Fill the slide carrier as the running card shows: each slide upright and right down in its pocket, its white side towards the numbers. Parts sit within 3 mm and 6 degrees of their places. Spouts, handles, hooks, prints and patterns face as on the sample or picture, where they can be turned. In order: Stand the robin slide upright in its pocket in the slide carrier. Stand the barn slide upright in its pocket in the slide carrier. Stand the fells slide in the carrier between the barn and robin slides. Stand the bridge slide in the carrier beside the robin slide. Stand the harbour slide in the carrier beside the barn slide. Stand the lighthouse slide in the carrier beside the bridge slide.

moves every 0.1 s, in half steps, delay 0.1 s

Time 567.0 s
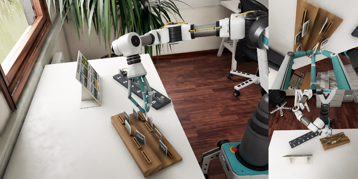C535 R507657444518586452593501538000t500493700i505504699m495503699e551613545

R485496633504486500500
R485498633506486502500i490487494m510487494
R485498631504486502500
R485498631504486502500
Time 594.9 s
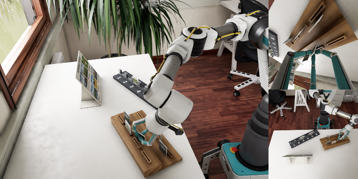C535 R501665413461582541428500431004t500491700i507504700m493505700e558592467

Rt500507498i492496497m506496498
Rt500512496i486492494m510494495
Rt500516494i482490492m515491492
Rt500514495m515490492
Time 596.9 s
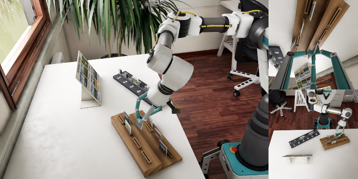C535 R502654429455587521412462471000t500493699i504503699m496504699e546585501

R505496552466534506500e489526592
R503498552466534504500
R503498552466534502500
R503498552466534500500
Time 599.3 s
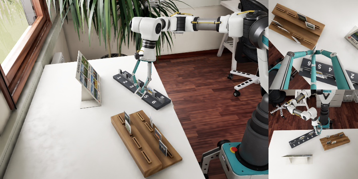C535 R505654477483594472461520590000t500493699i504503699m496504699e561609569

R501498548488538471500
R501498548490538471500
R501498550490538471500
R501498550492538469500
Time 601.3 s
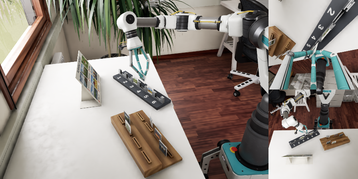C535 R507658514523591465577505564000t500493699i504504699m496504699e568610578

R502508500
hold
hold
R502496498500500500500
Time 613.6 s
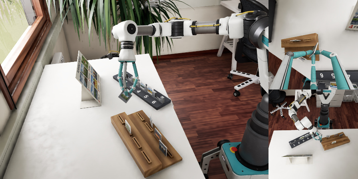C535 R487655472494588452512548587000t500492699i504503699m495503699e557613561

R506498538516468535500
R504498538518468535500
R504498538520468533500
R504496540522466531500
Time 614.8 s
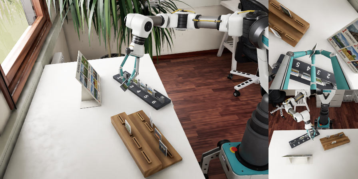C535 R487655494469592476444503583000t500492699i504502699m495503699e566607576

R504498538533464516500
R502498538533464514500
R504498538533466512500
R504498538535464510500
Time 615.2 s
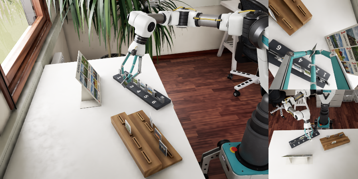C535 R487655501464592486429483568000t500492699i504502699m495503699e567604578

R502496536536464508500
R502496538536464506500
R502496538536466506500
R504498538536466504500
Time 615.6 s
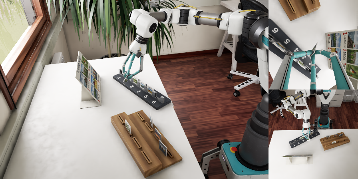C535 R487655508462592497418467547000t500492699i504502699m495503699e568601579

R504498538536464502500
R502498538536464498500
R502496538536464496500i484486491
R502496538534464494500
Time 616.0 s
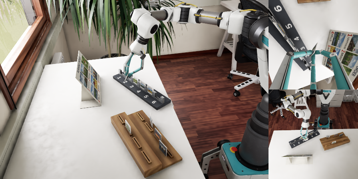C535 R487655516460591508411459522000t500492699i504502699m495503699e569598580

R502498536534464494500
R500498538535466492500
R500498538535466490500
R502498538535466488500
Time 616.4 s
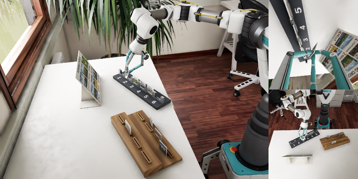C535 R487655523461590518408461496000t500491699i504502699m495503699e569596580

R502496538533464486500
R502496538533464484500
R500498538531464482500
R500504538531464482500
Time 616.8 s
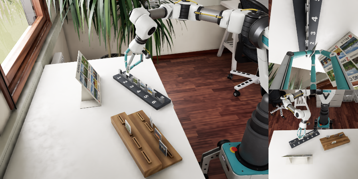C535 R487655531464589528409472470000t500491699i504502699m495503699e568593580

R500510538529466480500
R500518534529466480500
R499522526525468479500e493488490
R501520514521474483500e493468488
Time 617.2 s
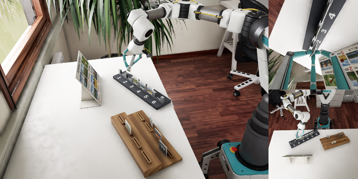C535 R486658538468588537416492447000t500491699i504502699m495503699e567591579

R501512510515482487500e495452488
R502506506508490492500e497458490
hold
R502498500
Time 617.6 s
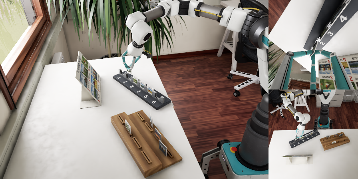C535 R486660540470587540420500440000t500491699i504502699m495503699e567584577

hold
hold
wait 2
R498500498500502500500
R494502498500504500500
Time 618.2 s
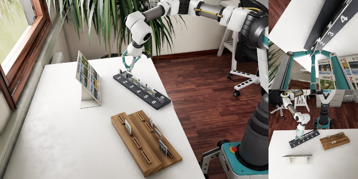C535 R487660540470587540420500440000t500491699i504502699m495503699e567584577

R494508498
R498510496
R502512498
R500510500
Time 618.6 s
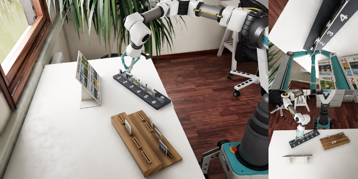C535 R486661540471587540419500441000t500491699i504502699m495503699e566585576

R500510502
R502510500504500504500
R504512496508500506500
R506512492512500509500
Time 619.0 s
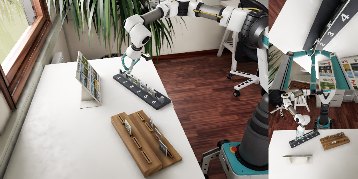C535 R485664540470586541419500441000t500491699i504502699m495503699e565586576

R509512488513500511500
R509512488513500511500
R509512490515500513500
R506512492
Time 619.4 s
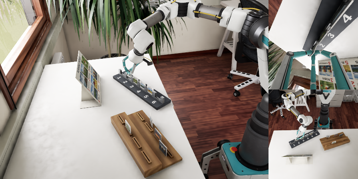C535 R486666539466582547419500441000t500491699i504502699m495503699e564586574

R506514494
R504512496
R502512498
R502512498
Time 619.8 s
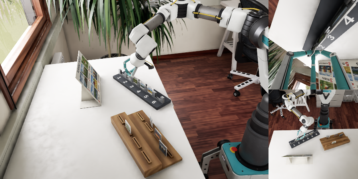C535 R486668539463579550419500441000t500491699i504502699m495503699e563587572

R502512498
R502512498
R502510498i485485491
hold
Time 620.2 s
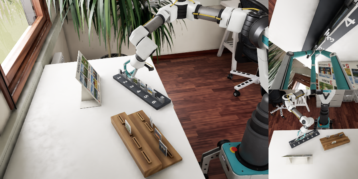C535 R486670539463579550419500441000t500491699i504502699m495503699e563588572

hold
hold
Rt500506498i492493496m507496497
Rt500501500i500500501m501500500
Rt500499500i501500500m499501500
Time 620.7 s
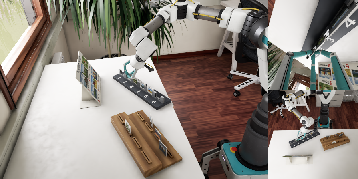C535 R486671539463579550419500441000t500491699i504502699m495503699e563589572

Rt500499500i502501500m499501500
Rt500498499i502500499m498501499
Rt500498500i503501500m498501500
Rt500494500i508504500m495503500
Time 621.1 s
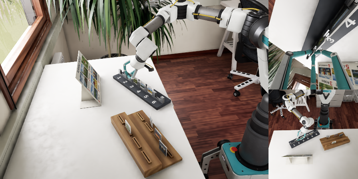C535 R486671539463579550419500441005t500488699i506503699m493504699e563589572

Rt500496500i507504500
Rt500499500m496502500
Ri501501500
hold
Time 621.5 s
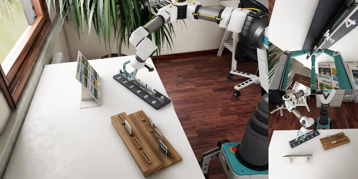C535 R486671539463579550419500441016t500485699i513507699m488507699e563589572

hold
hold
hold
hold
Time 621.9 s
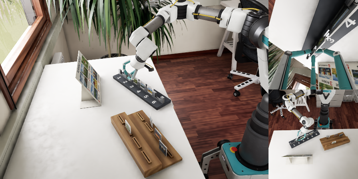C535 R486671539463579550419500441016t500486700i513507699m488507699e563589572

hold
hold
R502490498t500497500i502501500m498501500
R502480494500500502500t500495500i504502500m496503500
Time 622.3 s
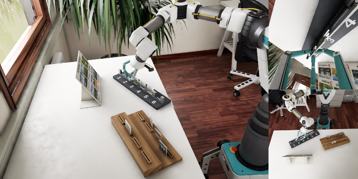C535 R486671539463579550419500441016t500486700i513507699m488507699e563589572

R507462484494498506500
R512450471485496509500
R519448449475494513500
R526454427467492512500
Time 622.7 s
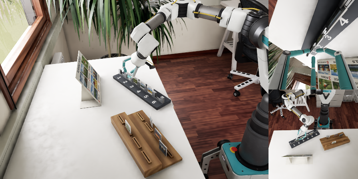C535 R487666536460580546420494440025t500481700i516509699m484510699e564587574

R533470404461490512500
R536482388457490510500
R539492378456492506500
R537496376456492502500
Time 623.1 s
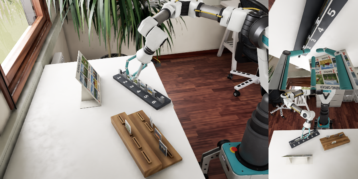C535 R492661519453584525424476439026t500481700i517509699m484510699e567586578

R537498374456492498500
R537496374456492494500
R537496374457492490500
R537496374457492486500
